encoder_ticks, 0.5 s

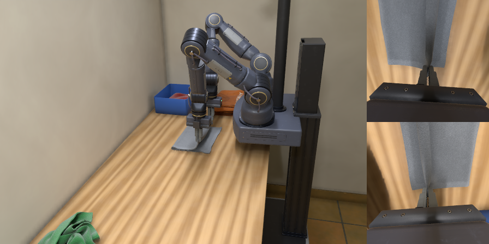R joints 0 50 20 130 -82 35 8, 315 -98 68, 1 0 -100, 100 -7 1, 3. L joints 8 45 14 131 -84 30 -9, 332 159 69, 4 0 -100, -100 7 -4, 4. Torso joints 575. Base. Camera 15 1540 809, 25 -88 -41, -97 -25 -5
2052,2622,2270,3526,1118,2445,2141,3,2134,2554,2205,3541,1087,2389,1944,4,575,0,0,2048

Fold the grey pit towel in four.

2031,2672,2232,3542,1000,2422,2264,0,2125,2605,2171,3561,929,2374,2099,0,575,0,0,2048
